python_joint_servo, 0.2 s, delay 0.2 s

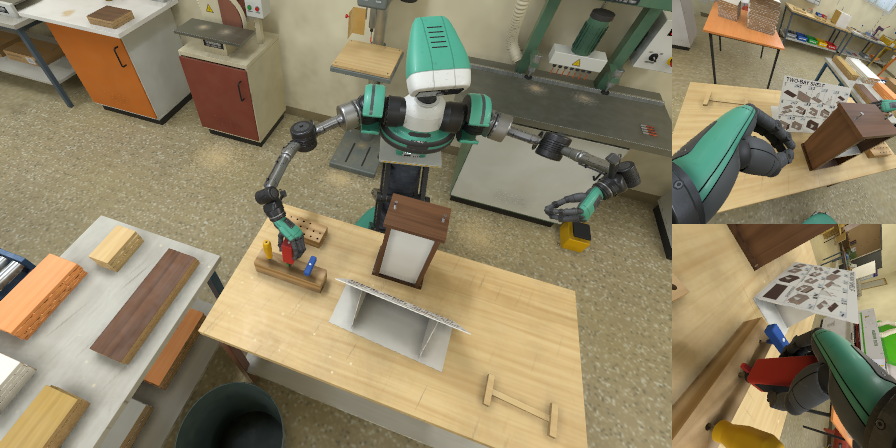R joints 81 59 -70 54 116 -67 -101, 622 -445 169, 42 -12 -90, 21 98 -3, 44, tips 15 16 124, 21 75 125, 4 76 125, -12 77 122, -27 85 109. L joints 84 71 -48 70 -55 87 -164, 509 374 409, -20 -77 -60, -98 18 10, 0, tips 16 -42 123, 23 -53 125, 6 -51 125, -10 -41 60, -22 -41 55. Torso joints 267. Base. Camera 1261 -233 1209, -60 -5 -80, -12 99 3
right.servo_j([1.416, 1.035, -1.225, 0.940, 2.020, -1.176, -1.757])
right.gripper.move(0.044)
right.move_thumb(0.015, 0.016, 0.124)
right.move_index(0.021, 0.075, 0.125)
right.move_middle(0.004, 0.076, 0.125)
right.move_ring(-0.012, 0.077, 0.122)
right.move_little(-0.027, 0.085, 0.109)
left.servo_j([1.470, 1.240, -0.841, 1.214, -0.965, 1.516, -2.860])
left.gripper.move(0.000)
left.move_thumb(0.016, -0.042, 0.123)
left.move_index(0.023, -0.053, 0.125)
left.move_middle(0.006, -0.051, 0.125)
left.move_ring(-0.010, -0.041, 0.060)
left.move_little(-0.022, -0.041, 0.055)
torso.move(0.267)
base.move(0.000, 0.000, 0.000)

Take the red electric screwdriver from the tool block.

right.gripper.move(0.025)
right.move_thumb(0.015, 0.019, 0.124)
right.move_index(0.021, 0.069, 0.125)
right.move_middle(0.004, 0.072, 0.125)
right.move_ring(-0.012, 0.068, 0.122)
right.move_little(-0.028, 0.091, 0.109)
left.move_thumb(0.016, -0.043, 0.123)
left.move_index(0.023, -0.052, 0.124)
left.move_middle(0.006, -0.050, 0.125)
left.move_little(-0.021, -0.040, 0.055)
